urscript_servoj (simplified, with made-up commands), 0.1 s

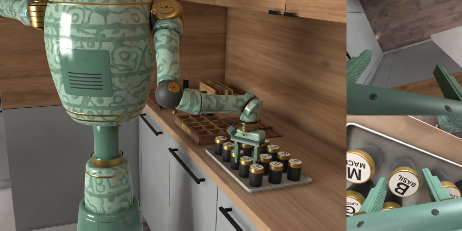R joints -46 5 63 103 73 -100 -2, -62 -547 61, -1 -1 -100, 44 90 -1, 62. L joints 97 66 -94 102 129 -112 73, 425 369 364, 0 0 -100, 0 100 0, 110. Torso joints 585. Base. Camera -1504 -577 674, 93 19 -30, 21 -98 1
right: servoj([-0.7981, 0.0822, 1.1013, 1.7921, 1.2690, -1.7460, -0.0318])
right: rq_move(112)
left: servoj([1.6968, 1.1552, -1.6401, 1.7864, 2.2590, -1.9477, 1.2657])
left: rq_move(0)
set_torso([0.585])
set_base([0.000, 0.000, 0.0000])

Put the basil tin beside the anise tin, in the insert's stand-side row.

right: servoj([-0.7977, 0.0822, 1.1009, 1.7920, 1.2681, -1.7456, -0.0316])
right: rq_move(158)
set_base([0.000, 0.000, 0.0002])
